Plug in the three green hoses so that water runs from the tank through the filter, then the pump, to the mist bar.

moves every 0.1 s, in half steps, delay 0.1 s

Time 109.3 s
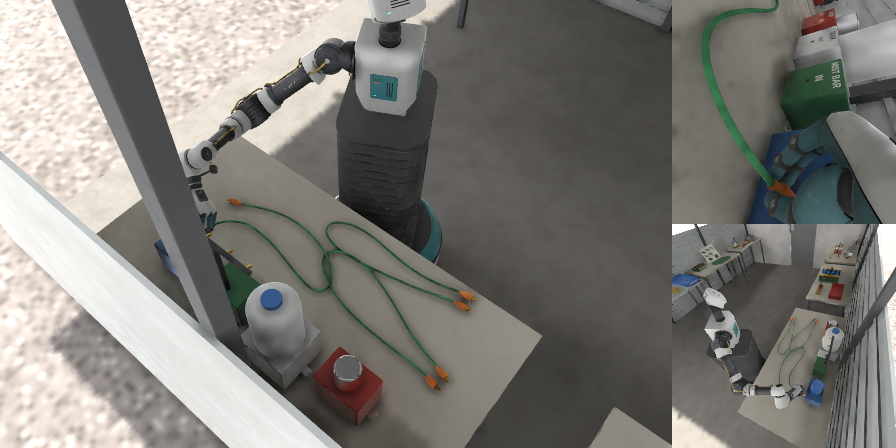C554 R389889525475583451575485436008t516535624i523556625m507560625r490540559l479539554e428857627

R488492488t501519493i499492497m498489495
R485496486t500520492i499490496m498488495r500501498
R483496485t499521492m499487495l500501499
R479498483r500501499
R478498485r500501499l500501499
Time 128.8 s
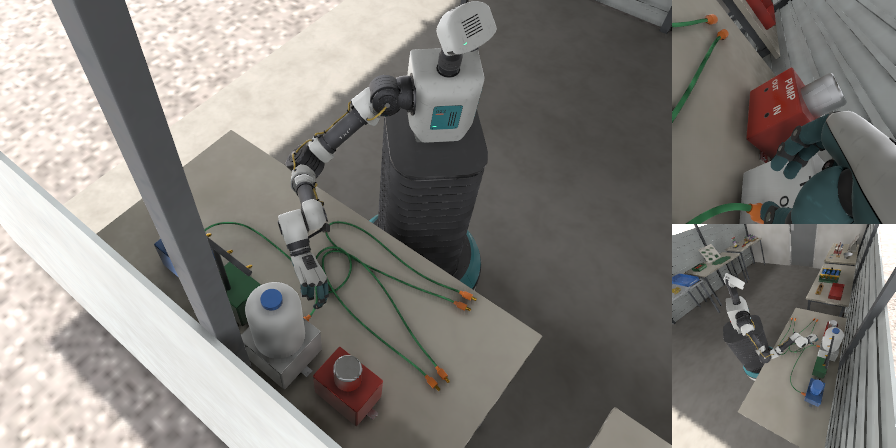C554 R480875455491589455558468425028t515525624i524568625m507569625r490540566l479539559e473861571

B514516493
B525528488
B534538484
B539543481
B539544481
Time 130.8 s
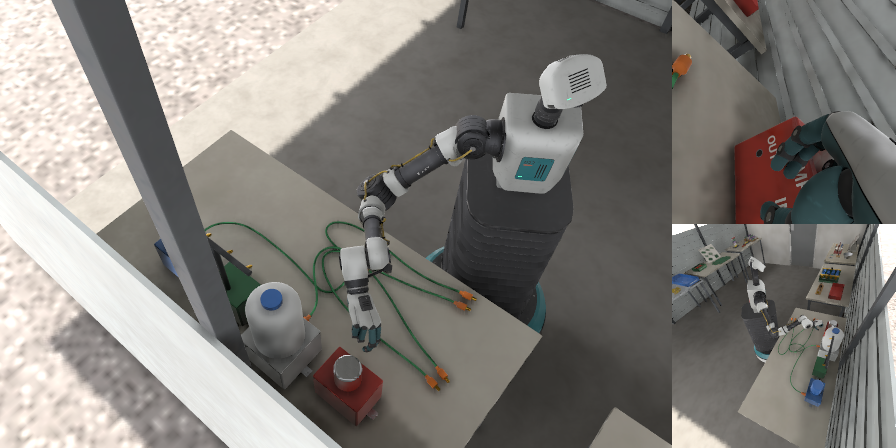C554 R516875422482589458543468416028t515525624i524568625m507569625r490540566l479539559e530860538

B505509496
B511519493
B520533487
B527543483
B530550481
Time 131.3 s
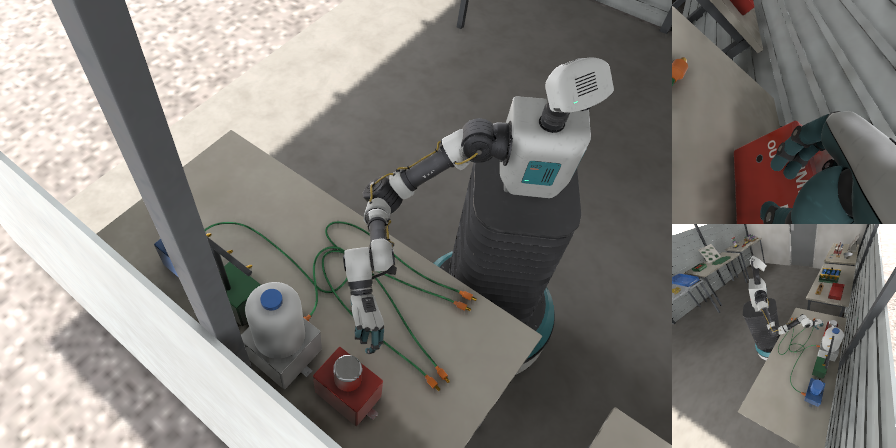C554 R521875418481589458540467414028t515525624i524568625m507569625r490540566l479539559e541861531

B531550481
B528546482
B523537485
B515525490
B508512495
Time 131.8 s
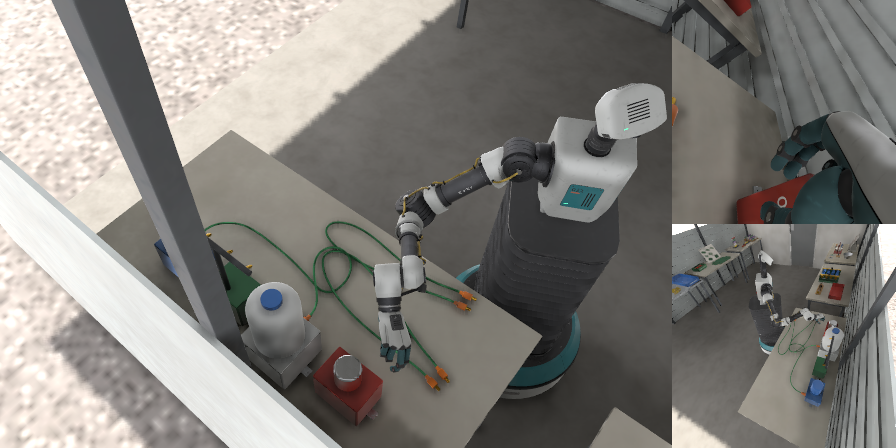C554 R534875407478589459535468412028t515525624i524568625m507569625r490540566l479539559e559860521

hold
hold
hold
hold
hold
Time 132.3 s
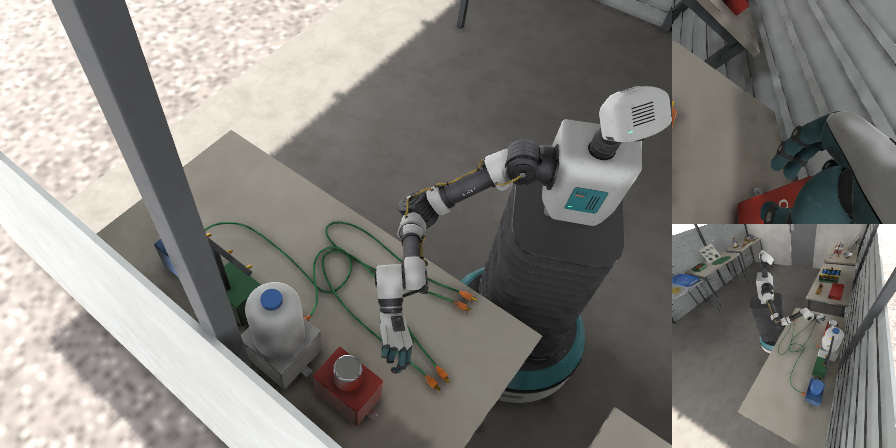C554 R533875408479589459535468412028t515525624i524568625m507569625r490540566l479539559e559861521

hold
hold
hold
hold
hold
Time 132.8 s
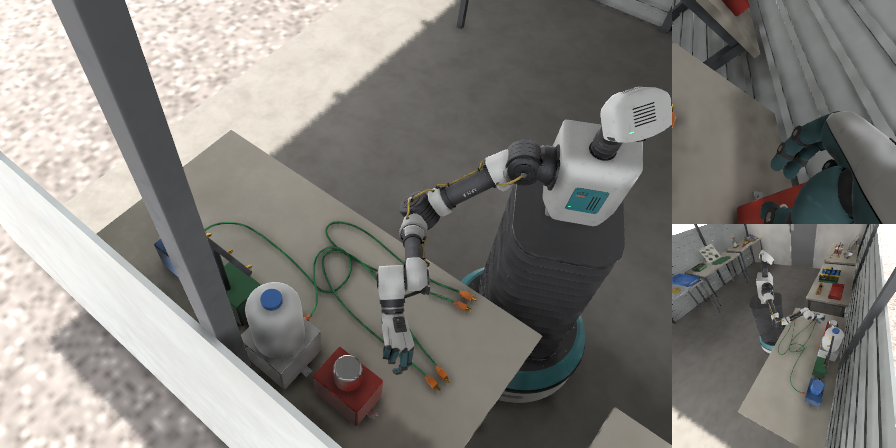C554 R533875408479589459535468412028t515525624i524568625m507569625r490540566l479539559e560861521

R510498503499508493500
R515500505499518484500
R524502510498530472500
R528502511497538465500
R531506513497544461500
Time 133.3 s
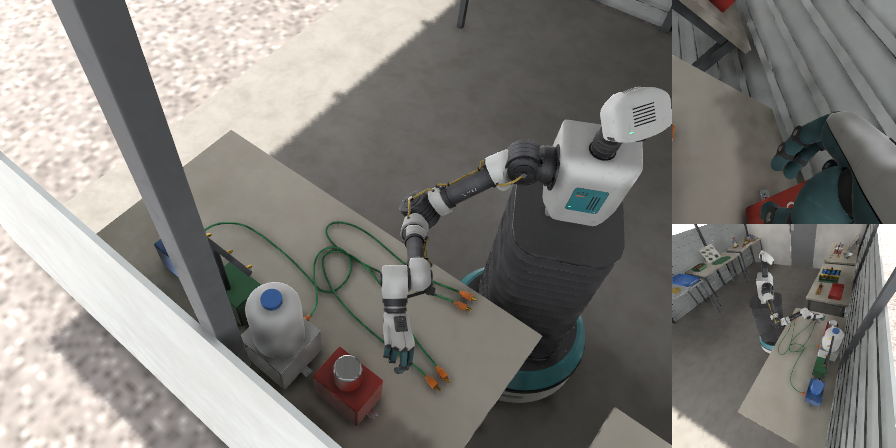C554 R537876409485591461517464408028t515525624i524568625m507569625r490540566l479539559e561863524

R534506512497546461500
R534506512498546459500
R534508512498544459500
R531510513498544459500
R533510514498546459500
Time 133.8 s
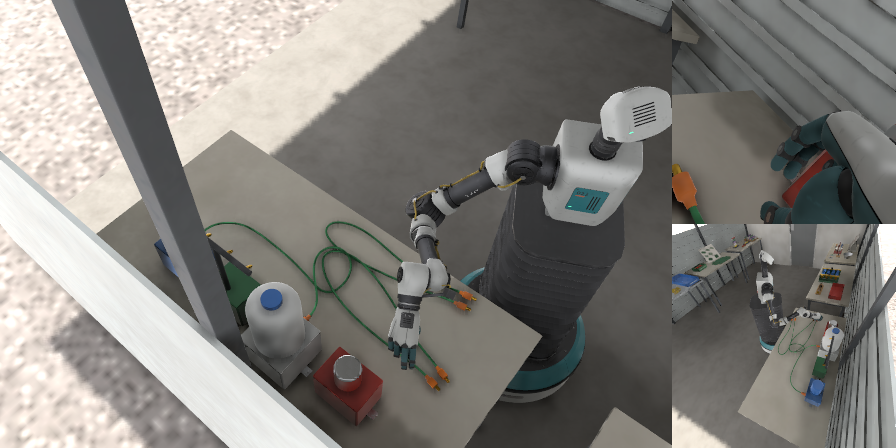C554 R545879412502592461469464412028t515525624i524568625m507569625r490540566l479539559e567870527

R533510514498546459500
R531510513497544461500
R525512512497538465500
R520514510499532470500
R513512506499524479500
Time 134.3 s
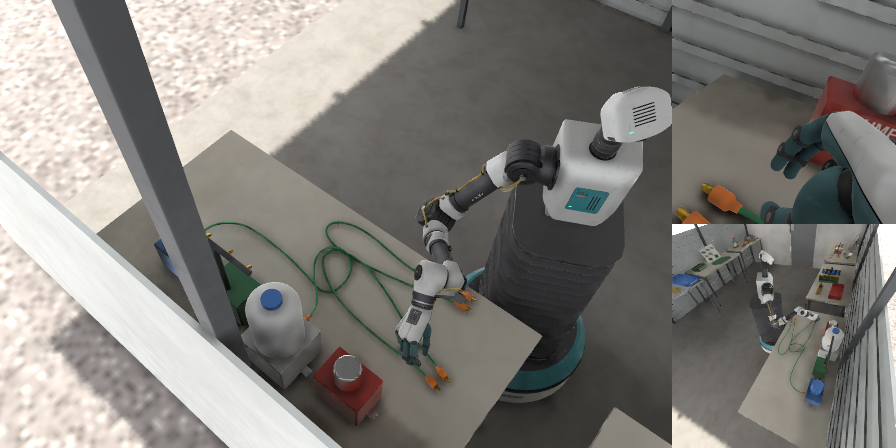C554 R552882415517588456430480432028t515525624i524568625m507569625r490540566l479539559e576878526

R505508503498516486500
R502504501499508493500
hold
hold
hold
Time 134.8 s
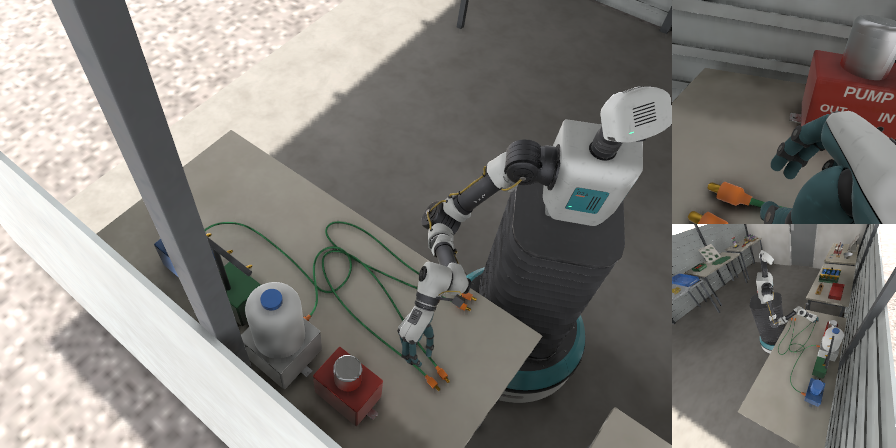C554 R553884415521586453421486440028t515525624i524568625m507569625r490540566l479539559e578879526

R511508483
R518524464
R524542452
R525550454t500504500i500496500m500494500
R519546469
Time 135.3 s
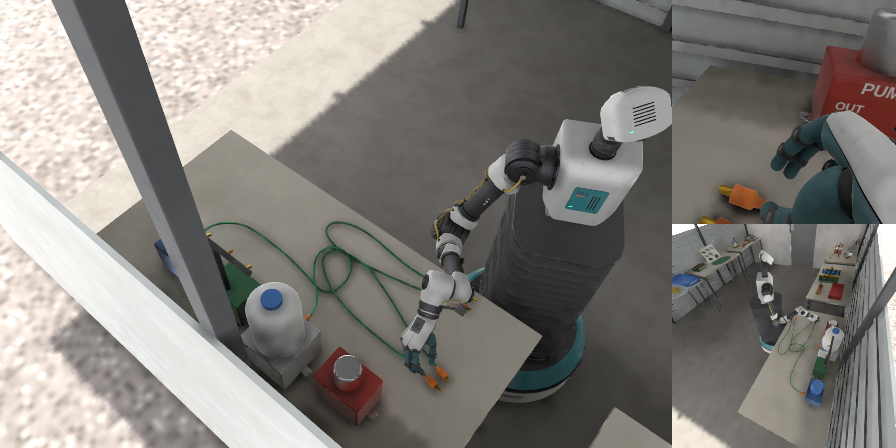C554 R556891408521586453422486439028t515525624i524568625m507569625r490540566l479539559e591886515

R513536482t500504500i500496500m500494500
R507520495t499503500i500496500m500494499
R504512500t499503500i500496500m500494500
R502506501t500503500i500496500m500495500
R502504501t500499500i500495500m500501500
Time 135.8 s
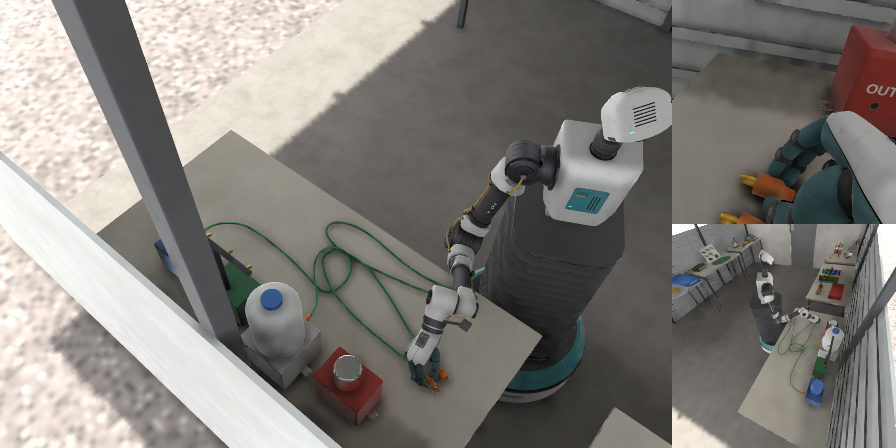C554 R558898405521586453422486440015t515530624i524561625m507559626r490540566l479539559e595888513

Rt500504499i500499500m500497499
Rt501514496i499495498m499493497r500500498l500500498
Rt501522492i498491496m499488495r500500497
Rt502525491i498488495m499487494r500500497l501500497
Rm499487494r500500497
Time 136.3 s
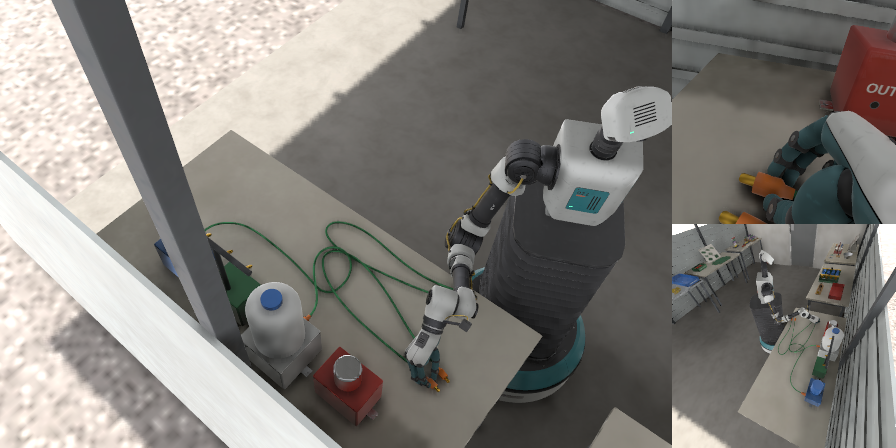C554 R558898404520586453422485440012t515533623i524560625m506558625r490540564l479539558e595888513

Rt502523492r500500497l501501497
Rr500500497
R501492503t502520493m499488495r500500497l500500498
R500470504t502519493i497490496m499489495r500501497l500500498
R496452505501510498500t502518494i497491497l500500498
